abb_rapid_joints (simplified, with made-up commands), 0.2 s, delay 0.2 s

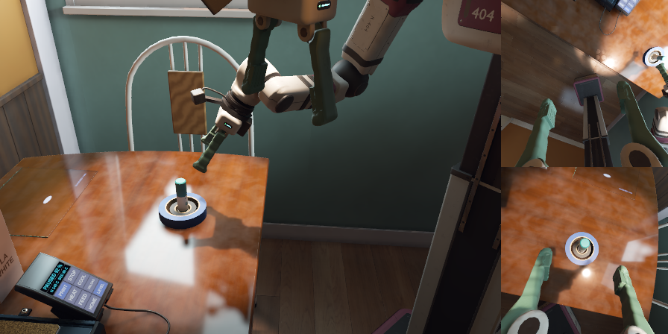R joints -4 22 107 -2 -79 -132, 393 -441 171, 40 -37 -84, -68 -73 0, 100. L joints 92 -6 30 -162 113 -149, 523 -69 447, 0 0 -100, 0 -100 0, 100. Torso joints 891. Camera 847 257 629, -55 -66 -51, -77 64 0
T_ROB_R: MoveAbsJ [-4.4,22.3,107.1,-1.6,-79.2,-131.8], v10, fine, tool0;
T_ROB_R: g_MoveTo 100.0;
T_ROB_L: MoveAbsJ [91.6,-5.6,29.6,-162.1,113.2,-149.0], v10, fine, tool0;
T_ROB_L: g_MoveTo 100.0;
Set_torso [890.8];

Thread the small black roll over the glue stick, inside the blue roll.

Stop;
